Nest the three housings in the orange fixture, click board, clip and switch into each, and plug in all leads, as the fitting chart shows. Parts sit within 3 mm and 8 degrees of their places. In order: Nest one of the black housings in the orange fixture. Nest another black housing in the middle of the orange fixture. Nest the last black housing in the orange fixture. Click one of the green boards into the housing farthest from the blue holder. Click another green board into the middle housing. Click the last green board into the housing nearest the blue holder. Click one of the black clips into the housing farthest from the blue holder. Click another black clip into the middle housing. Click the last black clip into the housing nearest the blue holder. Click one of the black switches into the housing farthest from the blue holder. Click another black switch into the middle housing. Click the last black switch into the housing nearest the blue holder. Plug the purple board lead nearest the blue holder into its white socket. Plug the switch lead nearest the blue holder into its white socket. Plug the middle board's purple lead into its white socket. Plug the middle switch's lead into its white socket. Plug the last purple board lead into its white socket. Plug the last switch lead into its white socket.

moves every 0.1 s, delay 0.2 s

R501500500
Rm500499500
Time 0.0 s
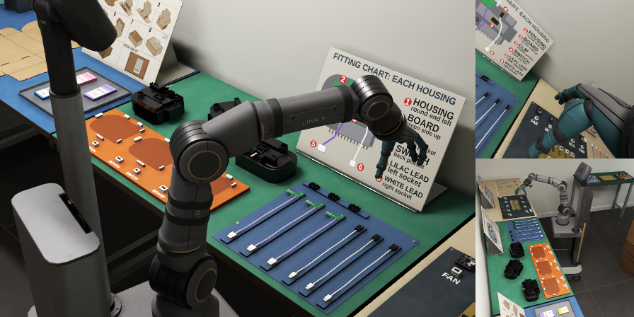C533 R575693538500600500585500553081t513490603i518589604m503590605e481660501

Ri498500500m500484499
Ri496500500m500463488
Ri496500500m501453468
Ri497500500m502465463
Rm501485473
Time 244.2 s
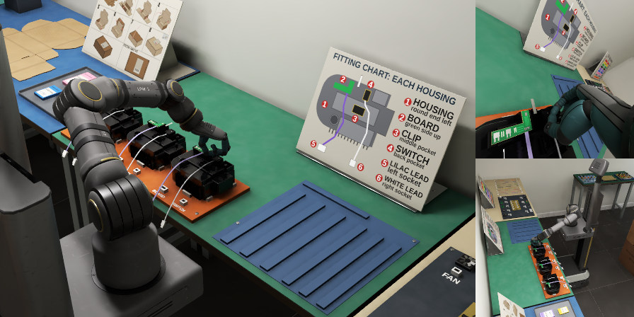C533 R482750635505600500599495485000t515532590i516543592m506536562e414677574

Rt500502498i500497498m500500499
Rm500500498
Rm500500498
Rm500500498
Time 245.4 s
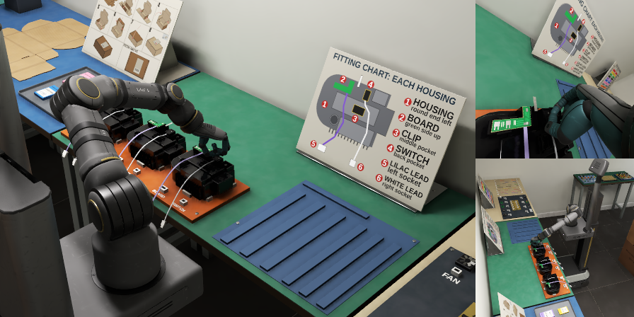C533 R482750635505600500600495498000t514533590i516543591m506537557e414674572

R500509500
R500509499t501503500i501497499
Rt501505499i501494498
Rt501506499m500500498
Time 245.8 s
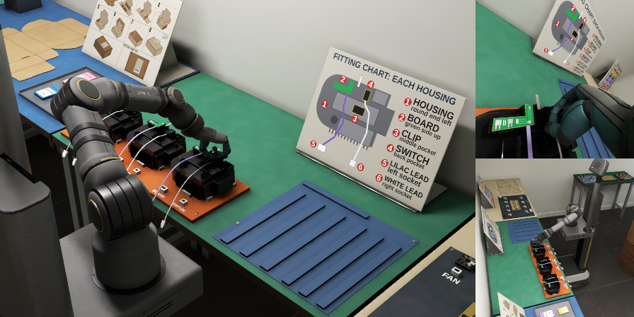C533 R482753635505600501600495498000t514533589i516543591m506537557e414675573

Ri501494497
Rm500500498
Rm500500498
Rm500500498
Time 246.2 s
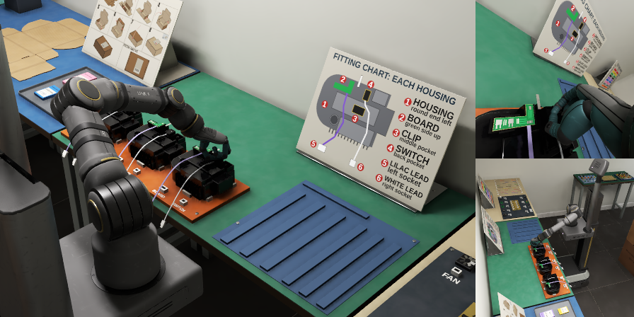C533 R482753635505600501600495498000t514534589i516543590m506537556e414675573

Rt502511495i502489494m500500499
Rt503518489i503483487e510494502
R501508499t504521486i504480484e518486501
Re524482501
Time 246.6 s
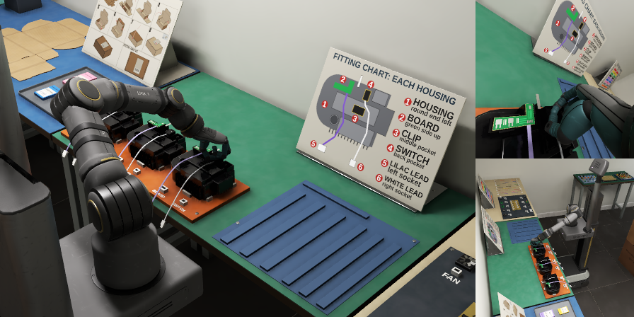C533 R482753635505600501600495498000t515534589i517543590m506537554e414675573

R501508499e524484500
R501506499t504520486i504482485e523486500
R501497499t502512493i502490492m500500502e516488497
R498487498500501500500t500497499i499505499m499500505
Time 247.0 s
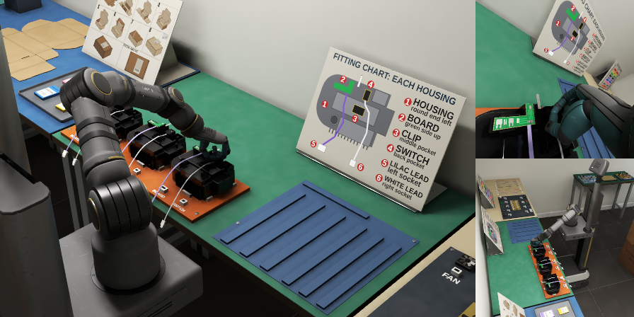C533 R482753635505600501600495498000t514534589i517542590m506537554e421669573

R488478491502505500500t500487501i498516501m499501506
R475474482504510499500t500486502i498516502m500499504
R463481472506515498500m500500502
R455489467508518498500t500495501m500499503
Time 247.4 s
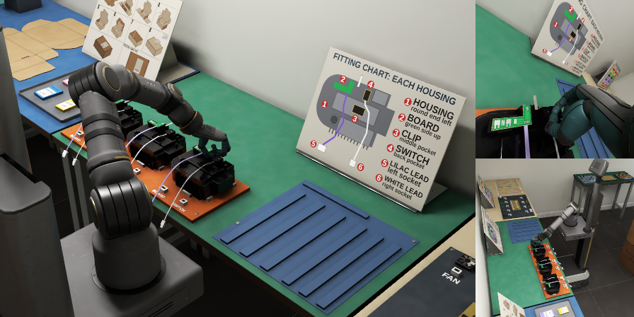C533 R481749634505600501600495496000t514531589i516547590m505537558e424664570

R451494465509520498500
R450496464509521498500
R451498465508521497500
R452501466508521497500
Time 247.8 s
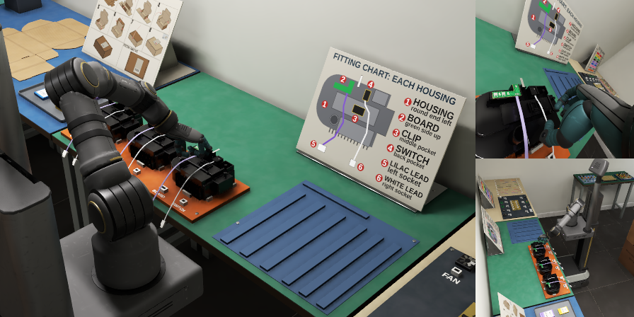C533 R466744624508599510597495476014t514521591i515558592m505536562e414658560

R455509469508521497500
R458519473508521498500
R463531478508521498500
R469538483508519498500
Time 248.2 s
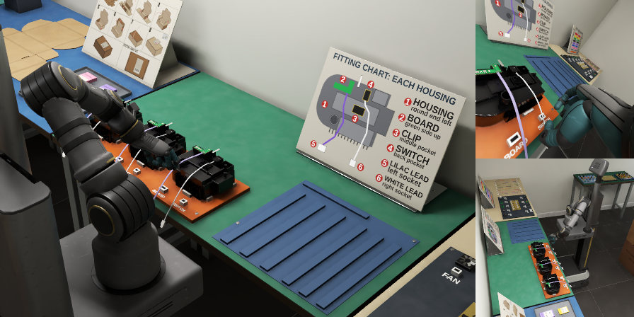C533 R449744612515597518587495452014t514520591i514558592m505536562e406656550

R478536488507516498500
R485528492505511499500
R493515495
R497506498
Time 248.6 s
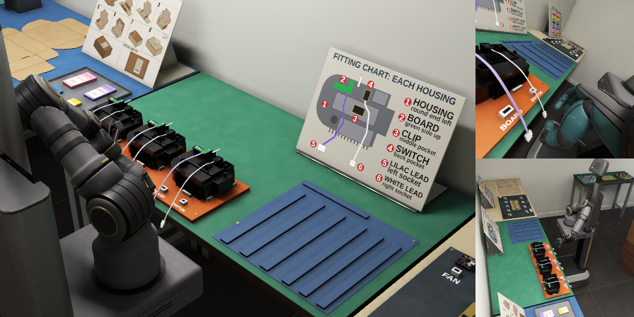C533 R437756606523594523573499432014t514520591i514558592m505536562e398664551

R500501499500501501500
R501500500
hold
hold
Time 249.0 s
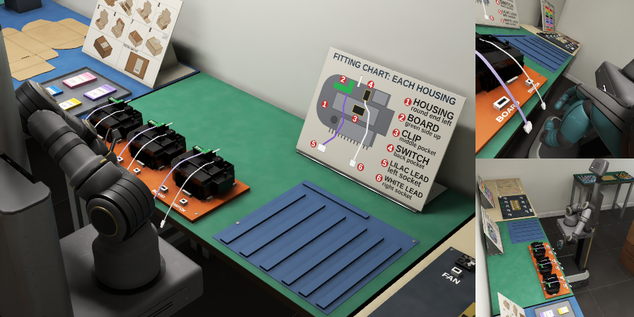C533 R435760605525594524570500428014t514520591i514558592m505536562e396666551

R502501502498500502500
R502504503494501505500
R502508506490502509500
R502511507486503512500
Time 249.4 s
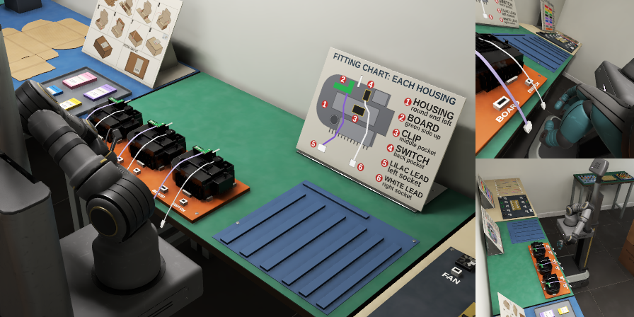C533 R435760605524594523569500428014t514520591i514558592m505536562e397666552

R503512508485503513500
R503512508484504514500
R503513509484504514500
R503513508485504514500
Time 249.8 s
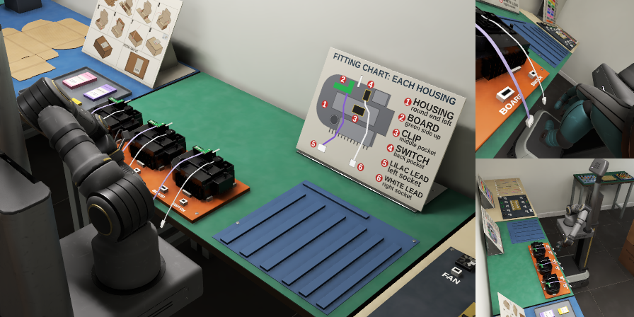C533 R435764606513599508567497426014t514520591i514558592m505536562e402669560

R503510507488502511500
R502507504491502508500
R501503502495501505500
hold
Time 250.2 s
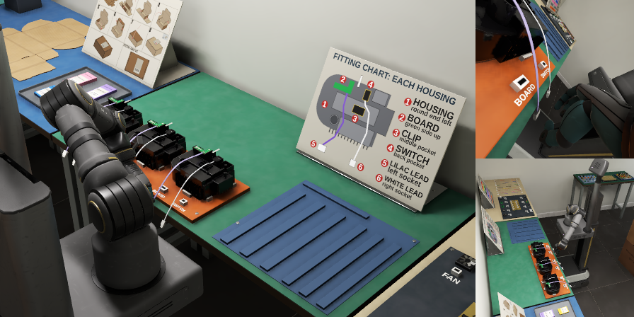C533 R435769609497599489564494424014t514520591i514558592m505536562e409676571

hold
R502500500
R503504500501500500500
R505509501502501501500
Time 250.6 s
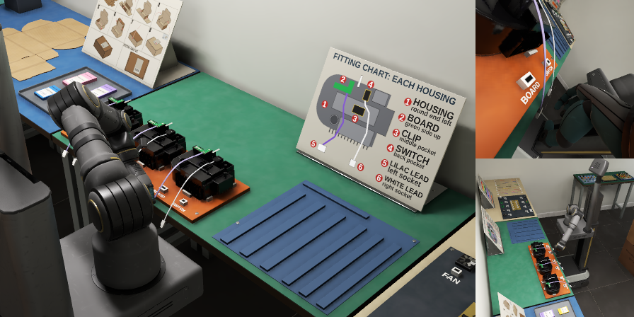C533 R435770609492598484564493423014t514520591i514558592m505536562e411678573

R506512501
R507513502502501501500
R506511502
R505508502
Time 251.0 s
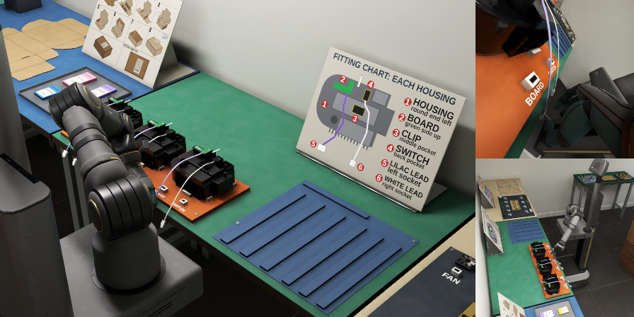C533 R436772610492599486564494423014t514520591i514558592m505536562e412679573

hold
hold
R501500500
Rt500505500i500495500
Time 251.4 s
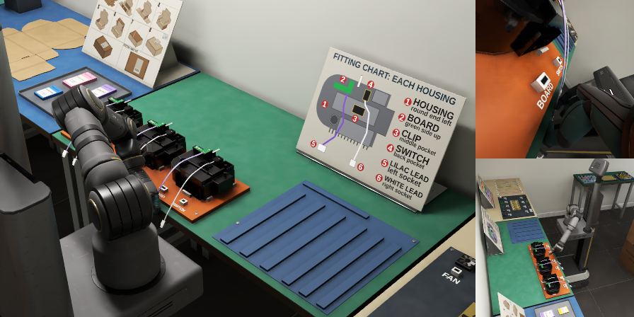C533 R438775610491599487563495423014t514520591i514558592m505536562e413681575

hold
Ri500495500
Rt500502500i500495500
Ri500495500
Rt500502500i501495500
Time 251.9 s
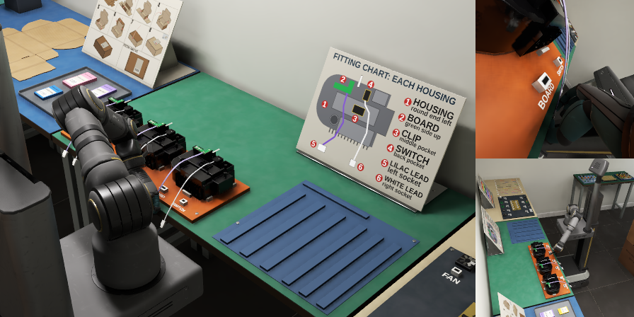C533 R438776611491599487563496423008t514525591i515554592m505536562e413681575

Rt500500499i500498499
Rt501504497i501496497m500500498
Rt501507496i501493495m500500497
Rt501508496
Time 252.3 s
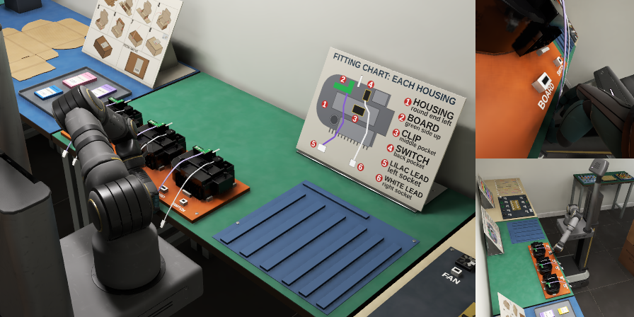C533 R438776611491599487563496423005t514525591i515550592m505536562e413681575

Rt501509496i502491496m500500497
hold
Rm500500497
hold
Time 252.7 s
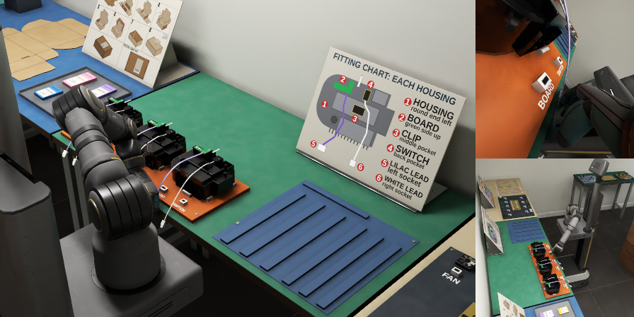C533 R438776611491599487563496423005t515526590i515550591m505536559e413681575

hold
R500496499502500499500t502514493i502487492m500500498
R500492499504499497500t502519490i503482488
R499485498508497492500t502520489i504482487m500501498
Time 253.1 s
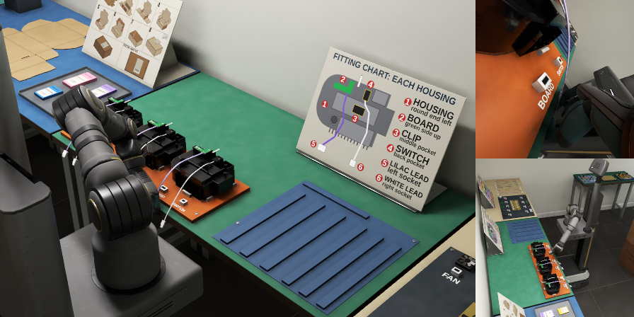C533 R438776611491599487563496423004t515526590i516550592m505536556e413681575

R499479498511495488500t502521488i504481487
R500476499514494485500m500501499
R502475502515495484500m500501499
R508475509515497484500
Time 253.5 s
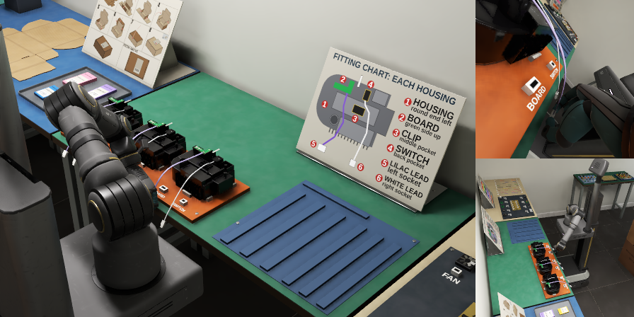C533 R437771610499600495565497424005t515526591i515549592m505537554e409676570

R513476515515498483500
R519482520514500484500
R521491522513500486500
R520501520509500490500
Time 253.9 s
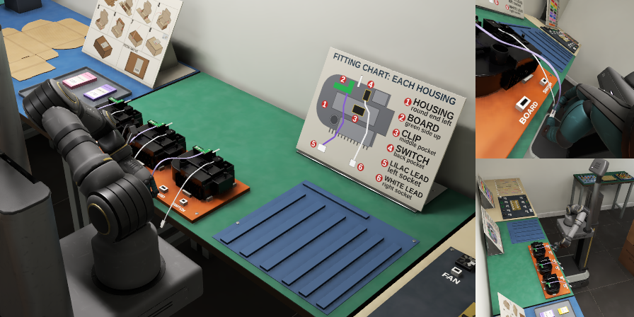C533 R440762614519597514568498427005t515526591i516549592m505538553e402671562

R516507516506500494500
R510507509
hold
hold
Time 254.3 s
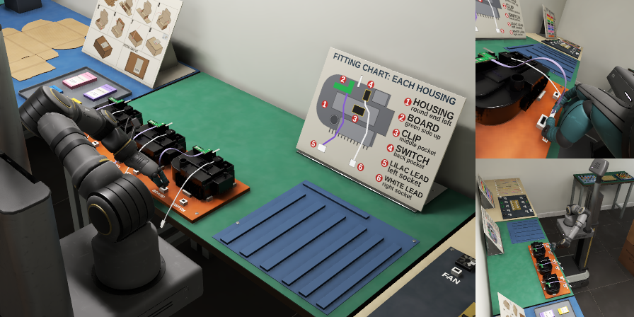C533 R447761621532591526568497427005t515526591i516549592m505538553e400676563

hold
R500500500500500499500
R499500500500500497500
R499501500
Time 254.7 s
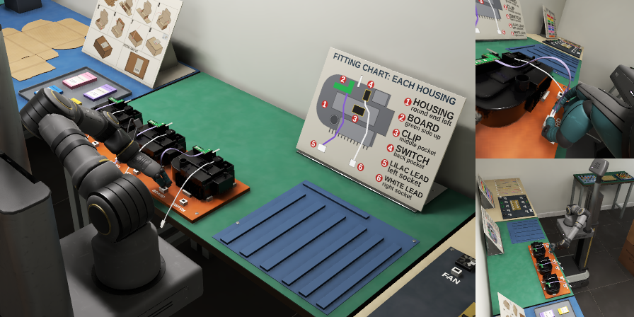C533 R448762622533591527568497426005t515526591i516549592m505538553e400677564

R499503500
R501503500500501500500
R501503500
hold
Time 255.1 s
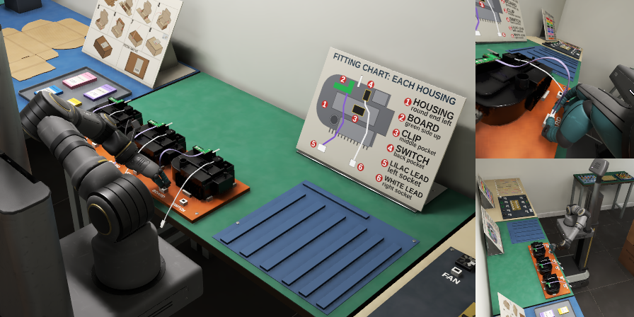C533 R448763622535590527568495426005t515526591i516549592m505538553e399678564

hold
hold
R501503499
R501504499
R501505500499498500500
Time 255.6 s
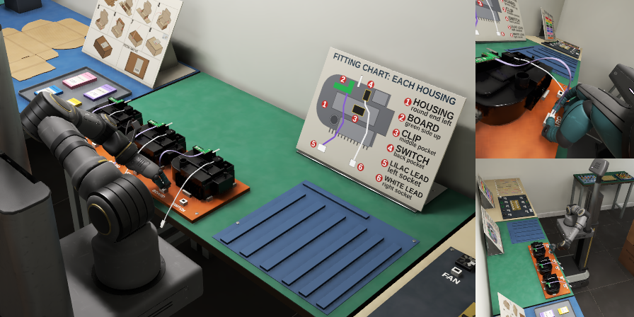C533 R448763622535590526567496426005t515526591i516550592m505538553e399679564

R501506500
R501507500499500500500
R501508500500503501500
R501508500500502501500
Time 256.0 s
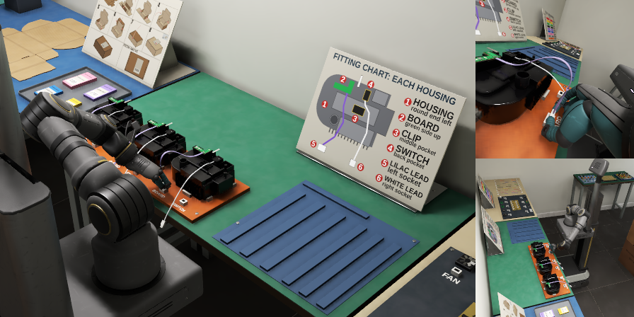C533 R448763622535590527568495427005t516526590i516550592m505538553e399679564

R501508500500499500500
R501506501
R501507500500499500500t501519490i504480486
R501507500
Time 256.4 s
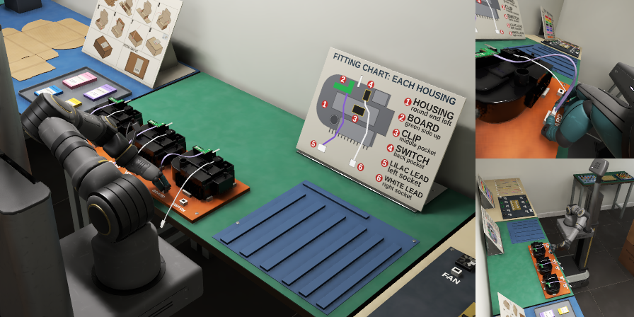C533 R447765622535590526567496426004t516527590i516550592m505538553e399680565

R501508500
hold
hold
Rt500518491i504482488
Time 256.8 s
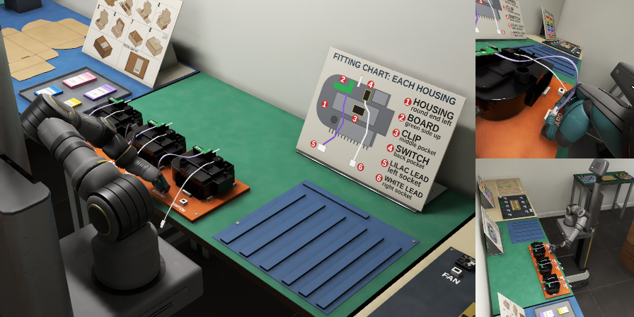C533 R447765622535590527567496426003t517527589i515549591m505538553e399680565

hold
hold
R503504502t500521489i504480486
R504502502i505479486
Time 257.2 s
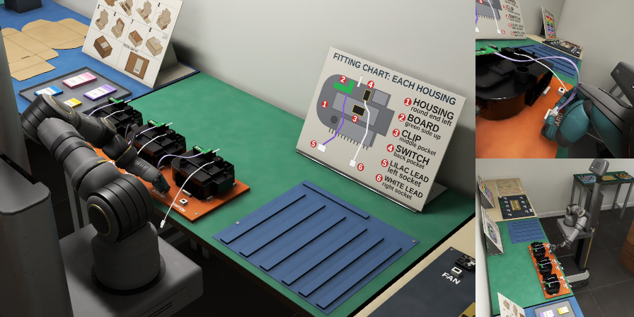C533 R447766622535590527567496426003t517527589i515549590m505538553e399680565

R504503503
R504504502
R503506501499497500500
R503507500499496500500
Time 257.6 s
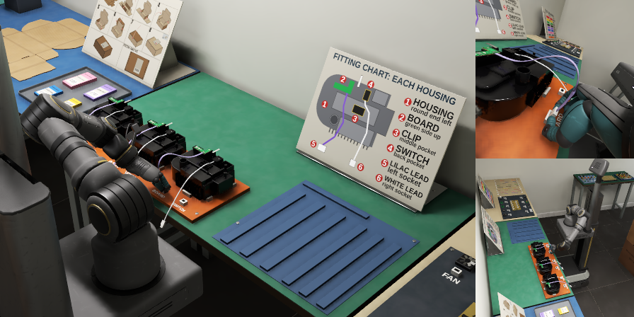C533 R448765622535590527567496426003t515527589i516549590m505538553e399680565

R502508500500500500500
R501509501500505500500
R501509501500503500500t503522488
R502509501499498500500
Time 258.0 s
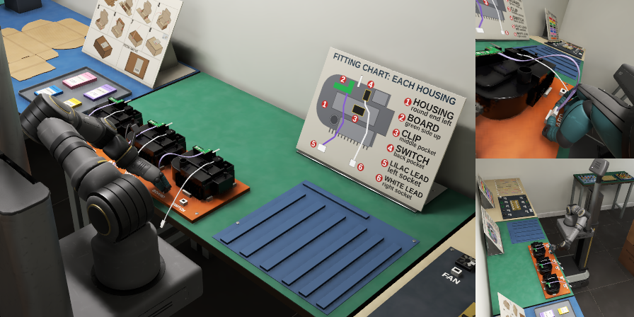C533 R448766622534590528569496428003t515527589i515549590m505538553e399680565

hold
hold
hold
R503506501t501512495i503488494
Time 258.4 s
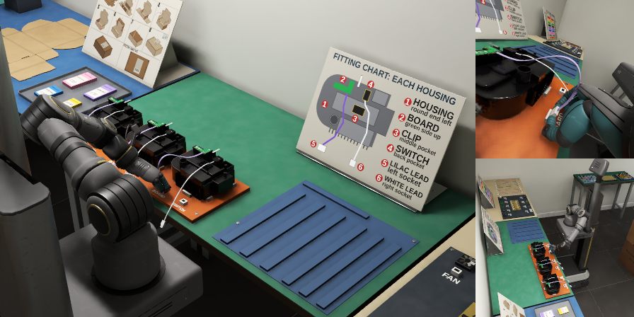C533 R448766622535590527569495427003t516528589i515549590m505538553e399681565

R503503501t499500500i500499500
R503501501t500499500i500501500
R502498501t500498500i500501500
R502498500t500497501i500501500
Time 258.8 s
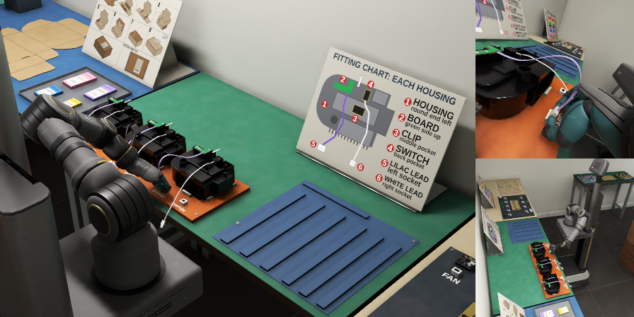C533 R448766622535590527569495428004t516527588i515550591m505538553e399681565

Rt500497500i500502500
Rt499495501i499506500m500499503
Rm500499506
Rt499499502i499504501m500499506
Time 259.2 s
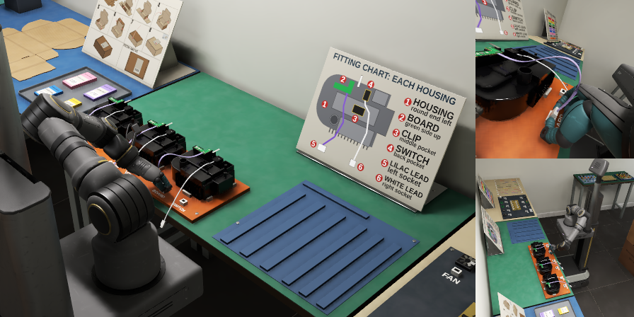C533 R448765623535590527569495428009t516524589i515552591m505538553e399680565

Rt499501501m500499506
hold
R501499500
R500497499
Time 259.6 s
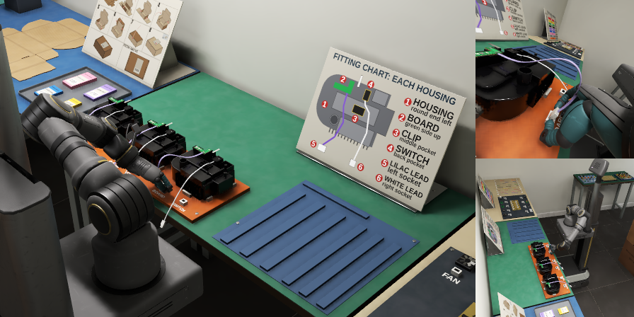C533 R448765623535590527569495428013t514522591i514557592m505536561e399680565

R499495498
R498494497
R499494497
R500495498
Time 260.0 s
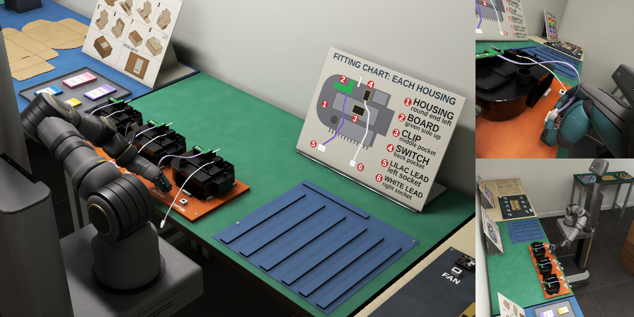C533 R448765622535590527569495428012t514522590i514557592m505536562e399680564

hold
hold
Rt500503500i500497500
Rt501505500i501495500
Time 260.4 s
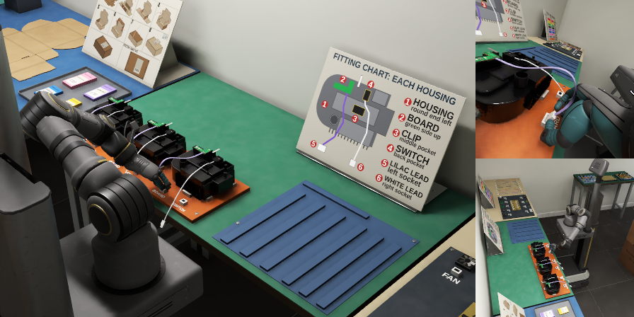C533 R447763622535590527569495428012t514522590i514557592m505536562e398678563

Ri501495500
Rt500503500i500495500
R501500499i500495500
Rt500501498i501496498
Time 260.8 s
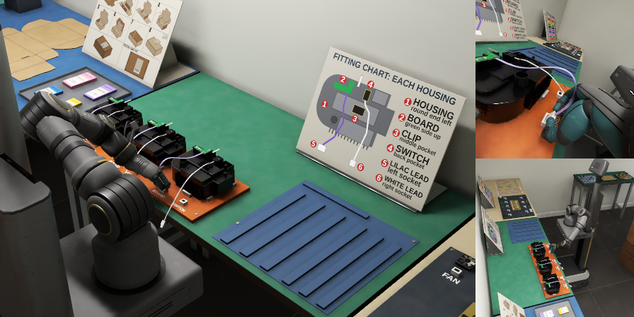C533 R447763622535590527569495428006t515526591i515553592m505536562e398678563

Rt501510494i502488493m500500498
Rt502518490i504482489m500500497
Rt503520489i504482488
Rm500500497
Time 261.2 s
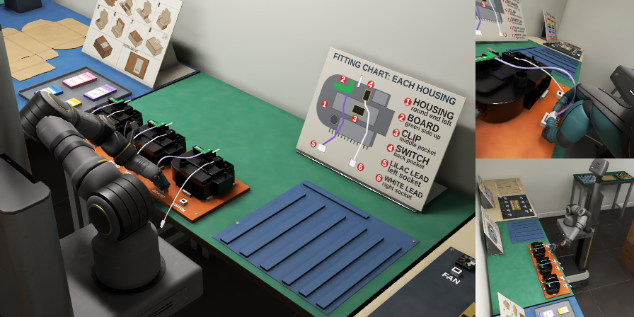C533 R447763621535590527569495428005t515526590i515550591m505536561e398678563

hold
Rm500500497
Ri504482488
hold
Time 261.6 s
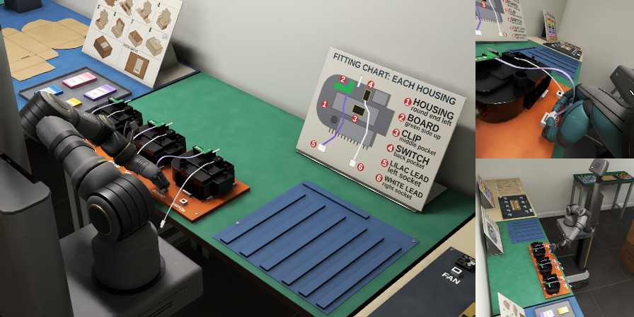C533 R447763621535590527569495428004t515526591i515550591m505536557e398678563

Rt502522486i504481486m500500498
R502500501t503523485i505480485
R503501502m500501498
hold
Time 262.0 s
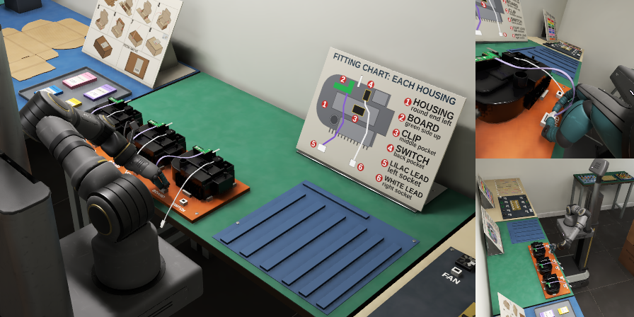C533 R447763621535590527569495428004t515526591i515550591m505536555e398678563

R504502503
hold
R504503503
R504505502
